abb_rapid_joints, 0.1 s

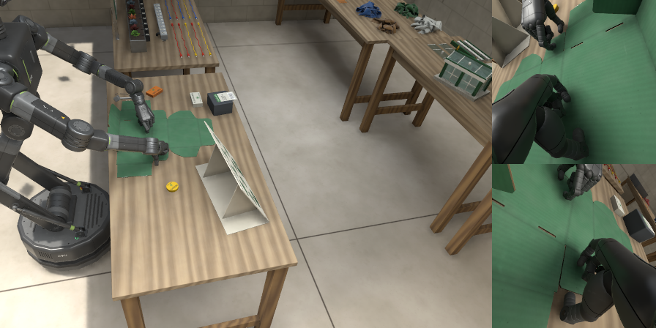R joints 65 30 -96 49 134 -43 -89, 556 -173 -1, 10 7 -99, 21 97 9, 29, tips 15 17 107, 16 78 107, 6 44 75, -10 40 66, -21 39 60. L joints 40 22 -55 74 64 -54 -35, 489 49 -1, 1 0 -100, -40 92 -1, 30, tips 16 -16 107, 16 -78 107, 6 -44 74, -10 -40 66, -21 -39 60. Torso joints 377. Base. Camera 597 -1570 1324, 20 69 -70, 98 -19 9
T_ROB_R: MoveAbsJ [64.6,29.8,-95.9,48.8,133.9,-43.4,-89.4], vmax, fine, tool0;
T_ROB_R: g_MoveTo 29.0;
T_ROB_R: Set_thumb [15.4,16.6,107.0];
T_ROB_R: Set_index [16.1,77.6,107.5];
T_ROB_R: Set_middle [6.0,43.6,74.9];
T_ROB_R: Set_ring [-9.6,40.0,65.9];
T_ROB_R: Set_little [-21.3,39.1,59.5];
T_ROB_L: MoveAbsJ [40.0,22.1,-55.0,74.3,63.8,-53.6,-34.8], vmax, fine, tool0;
T_ROB_L: g_MoveTo 29.6;
T_ROB_L: Set_thumb [16.3,-16.4,106.6];
T_ROB_L: Set_index [15.9,-78.1,107.5];
T_ROB_L: Set_middle [6.2,-43.8,73.8];
T_ROB_L: Set_ring [-9.6,-40.2,66.0];
T_ROB_L: Set_little [-21.3,-38.8,59.6];
Set_torso [377.0];
Set_base [0.0,0.0,0.0];

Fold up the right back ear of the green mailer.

T_ROB_R: MoveAbsJ [63.5,29.3,-94.0,48.1,134.7,-43.7,-90.9], vmax, fine, tool0;
T_ROB_R: Set_thumb [15.5,16.6,107.2];
T_ROB_R: Set_index [16.1,77.7,107.4];
T_ROB_R: Set_middle [6.0,44.3,74.4];
T_ROB_R: Set_ring [-9.7,40.1,66.3];
T_ROB_R: Set_little [-21.1,38.9,60.4];
T_ROB_L: MoveAbsJ [39.3,21.7,-55.2,72.8,64.3,-52.8,-36.1], vmax, fine, tool0;
T_ROB_L: g_MoveTo 32.7;
T_ROB_L: Set_thumb [16.9,-14.6,107.6];
T_ROB_L: Set_index [14.9,-79.2,109.4];
T_ROB_L: Set_middle [6.2,-43.8,73.9];
T_ROB_L: Set_ring [-9.6,-40.2,66.2];
T_ROB_L: Set_little [-21.0,-38.9,59.5];
